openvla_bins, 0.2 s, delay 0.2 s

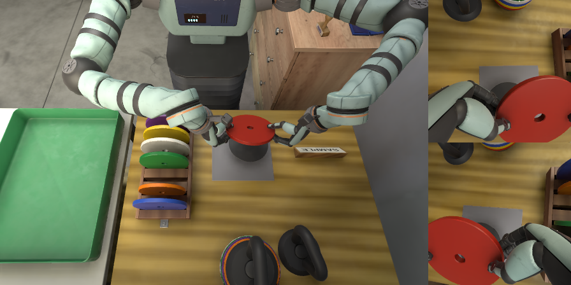R 44 -38 625, 67 -31 68, -21 80 56, 3, tips 12 33 103, 21 48 105, 5 49 105. L 154 -37 629, -73 -28 63, -18 -80 -57, 3, tips 11 -34 103, 19 -49 105, 5 -50 105. Base. Camera 715, 2 -42 -91

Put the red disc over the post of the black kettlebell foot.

132 130 139 147 126 129 0 128 128 128 128 128 128 128 128 128 131 129 139 148 129 127 0 128 128 128 128 128 128 128 129 127 128 128 128
